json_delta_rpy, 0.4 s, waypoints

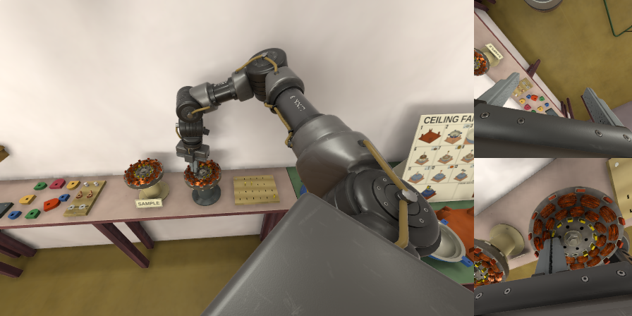R 581 -304 161, 10 6 -99, -83 -54 -11, 2. L 583 246 498, 0 0 -100, 0 100 0, 110. Base. Head -46 43. Camera 108 -59 691, 51 -53 -68, -72 -69 0

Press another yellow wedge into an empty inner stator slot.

{"right": {"position": {"x": 0.9, "y": -0.6, "z": 0.8}, "rotation": {"roll": -0.1, "pitch": -0.2, "yaw": 0.0}}, "left": {"position": {"x": 0.3, "y": -0.8, "z": 0.3}}, "base": {"forward": -0.4, "left": 0.0, "turn_left": 0.0}}
